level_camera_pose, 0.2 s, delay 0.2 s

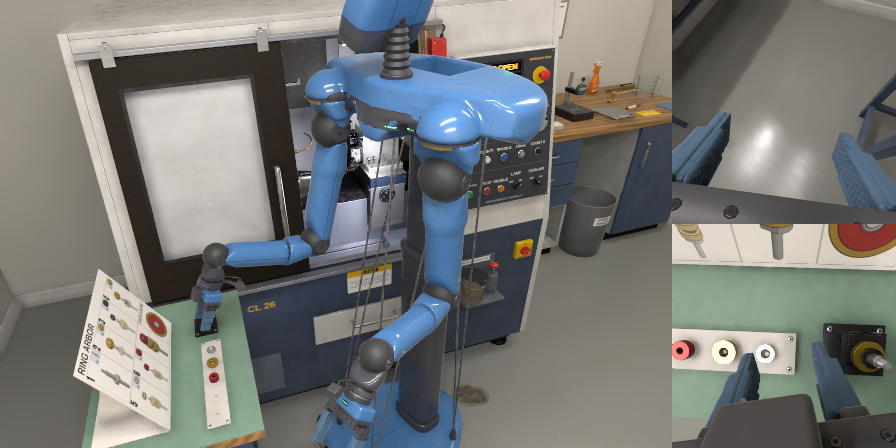R -444 964 1070, -31 94 -17, -49 -1 87, 50. L -51 942 621, -46 72 -52, -57 21 80, 94. Base. Camera 1068, -2 52 86, 100 5 0
R389741517469594483451499587050 L487736405454572448443521580094 B500500500

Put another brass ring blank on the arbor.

R396750500474594479438500579050
